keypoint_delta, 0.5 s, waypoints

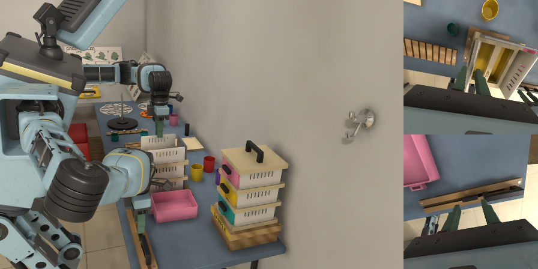R -147 668 827, 0 100 0, 35 0 -94, 48. L -132 524 1189, 0 100 0, 35 0 -94, 20. Base. Camera 738, 3 40 92, 100 -6 0

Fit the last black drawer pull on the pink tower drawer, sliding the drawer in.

R500500500 L473483573516499455483500543 B500500500
